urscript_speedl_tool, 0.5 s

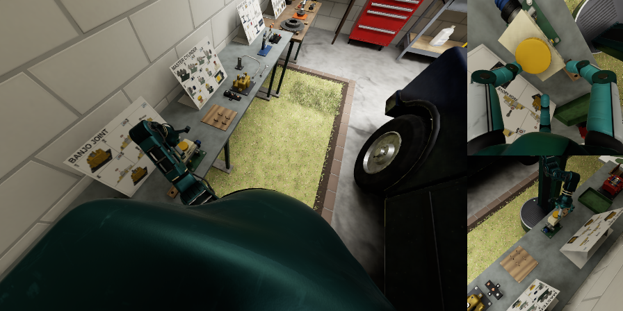R -272 627 370, -1 100 0, -12 0 -99, 79, tips 0 -48 153, 41 24 153, -42 24 152. Base. Camera 801, 0 87 49, 100 0 0

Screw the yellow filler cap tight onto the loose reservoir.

speedl(in_tool([0.097, 0.040, -0.001, 0.00, 0.00, 0.00]), a=5)
rq_move(116)
set_thumb([0.000, 0.002, 0.000])
set_index([0.000, 0.000, 0.000])
set_middle([0.000, 0.000, 0.000])
set_base([0.001, 0.000, -0.004])
